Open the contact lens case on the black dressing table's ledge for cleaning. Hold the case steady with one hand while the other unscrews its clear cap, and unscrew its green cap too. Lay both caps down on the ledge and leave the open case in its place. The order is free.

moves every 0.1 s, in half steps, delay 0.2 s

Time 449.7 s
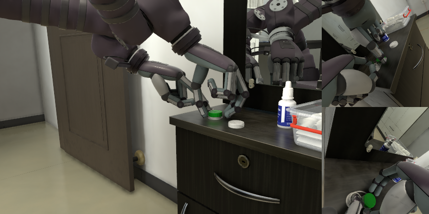C512 R530538406504600503600497491034t515518640i524566640m506566641r491532570l478532562e459451328 L510544421527596495405527516000t535412605i528383640m505469567r491471561l479469556e393480391

hold
R499498501
R496498504 Li498530507
R496498507
R496498507 Li498529507
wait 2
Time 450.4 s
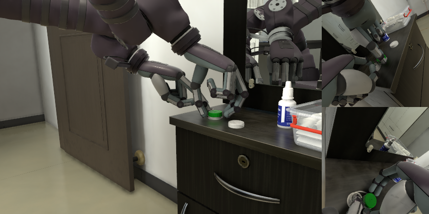C512 R530538407504600503600497491034t515518640i524566640m506566641r491532570l478532562e459451328 L510544422527596495405527516000t535412605i529382640m505469567r491471561l479469556e393480391

R499498501
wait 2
R499498501
Rt500505500i500496500m500495500
hold
Rt500505500i500496500m500495500 Li497529506
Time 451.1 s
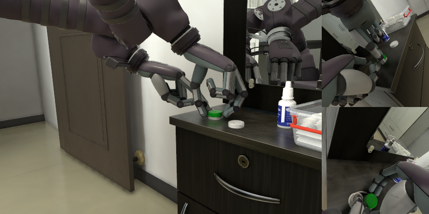C512 R530538408504600503600497491034t515518640i524566640m506566641r491532570l478532562e460451329 L510544422527596495405527516000t535412605i530382640m505469567r491471561l479469556e393480391

Rt500499500i500496500m500499500
Ri500496500
Ri500495500
Rt501513497i499495498m500493497r500500499l500500499
Rt502524494i498491496m499488495r500500496l500500497
Ri498491496
Rt502524494i498489496m499488495r500500496l500500497
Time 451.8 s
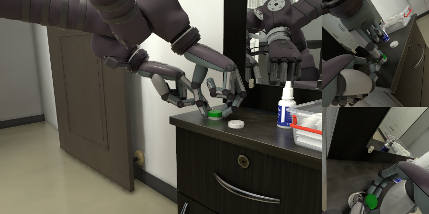C512 R530538408504600503600497491025t515521640i524560641m506562641r491532570l478532562e460451329 L510544422527596495405527516000t535412605i529383640m505469567r491471561l479469556e393480391

Rr500501496l500501497
Rl500501497
Rt501523493r500501497l500501497
Rr500501497l500501497
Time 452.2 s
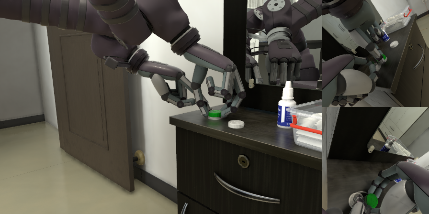C512 R530538408504600503600497491022t515524639i524560640m506561640r491533565l478532558e460451329 L510544422527596495405527516000t535412605i529383640m505469567r491471561l479469556e393480391

hold
Rr500501497l499501498
hold
Rr500501498l499501498
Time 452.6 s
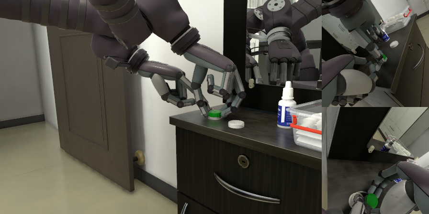C512 R530538408504600503600497491022t515524639i524560640m505561640r491534561l478534554e460451329 L510544422527596495405527516000t535412605i529383640m505469567r491471561l479469556e393480391

hold
Rr500502499l500501499
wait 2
R500498500499496499500t502526492i498487495m500487494e505504494
R499498501499490499500t502527492 L487544496
R497498500500488500500t502527491m500486494 Li498528506
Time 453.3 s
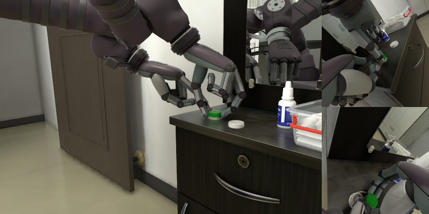C512 R530538408504600503600497491022t515524639i524560640m505561640r491537558l477535552e460451329 L510544422527596495405527516000t535412605i529383640m505469567r491471561l479469556e393480391

R497498500500486500500t502529490i497486494
R497498500500486500500t502531489i497485494m500485493
R497498500500486500500t502534488i497482493m500483492 L487546496
R499498501500488500500t502537485i497480491m500481490 Li497527506
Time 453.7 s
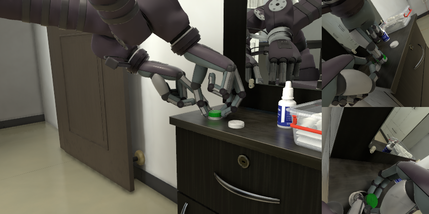C512 R530538408504600502600496496021t516524639i524560640m506561640r491537558l477535552e460451327 L510544422527596495405527516000t535412605i530383640m505469567r491471561l479469556e393480391

Rt501537485
hold
Rm500481491
hold
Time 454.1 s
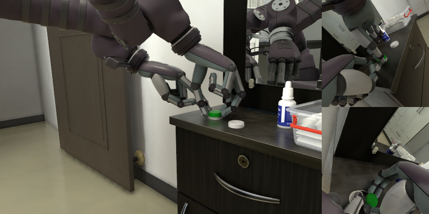C512 R530538408504600502600496503021t517525639i524560640m506560640r491537558l477535552e460451326 L510544422527596495405528516000t535412605i530383640m505469567r491471561l479469556e393480391

Li497526506
hold
hold
hold
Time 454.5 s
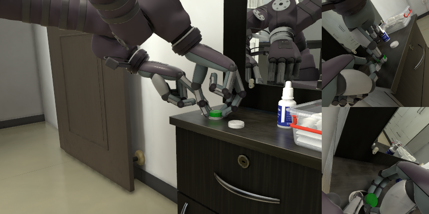C512 R530538408504600502600496503021t517525639i524560640m507561640r491537558l477535552e460451326 L510544422527596495405528516000t535412605i530383640m505469567r491471561l479469556e393480391

Rt499537486 Li497525506
hold
hold
hold
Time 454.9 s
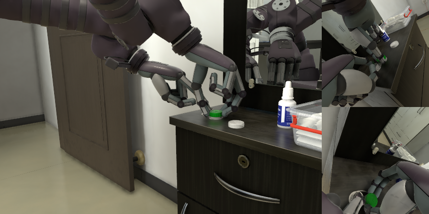C512 R530538408504600502600496503021t516525639i524560640m507561640r491537558l477535552e460451326 L510544422527596495405528516000t535412605i530383640m505469567r491471561l479469556e393480391

R494498500500496500500t500539483i496479491m499479489
R494498500500494500500t501540483 L487544496
R494498500500490500500 Li497524506
R494498500500488500500t500540483
R494498500500488500500
R493498502500488500500
